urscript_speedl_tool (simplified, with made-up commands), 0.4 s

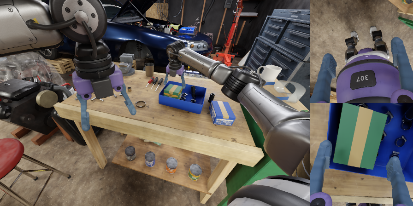R 116 365 658, 9 98 19, 91 0 -42, 100. L -112 220 231, 0 100 0, 88 0 47, 100. Camera 490, 0 61 79, 100 0 0

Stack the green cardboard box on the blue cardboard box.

right: speedl(in_tool([0.001, -0.022, 0.001, -0.01, -0.01, 0.01]), a=5)
right: rq_move(0)
left: speedl(in_tool([0.000, 0.000, 0.000, 0.00, 0.00, 0.00]), a=5)
left: rq_move(0)
